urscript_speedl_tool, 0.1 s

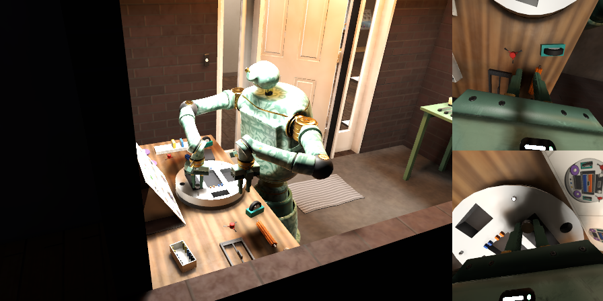R -110 933 1335, 0 100 0, -100 0 8, 24. L 98 843 1182, 0 100 0, 93 0 37, 24. Base. Camera 1022, 1 49 87, 100 -3 0

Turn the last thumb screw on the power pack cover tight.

speedl(in_tool([-0.003, -0.001, 0.002, 0.00, 0.01, 1.98]), a=5) # right
rq_move(218) # right
speedl(in_tool([0.000, 0.000, 0.000, 0.00, 0.00, 0.00]), a=5) # left
rq_move(200) # left
set_base([0.000, 0.000, 0.00])
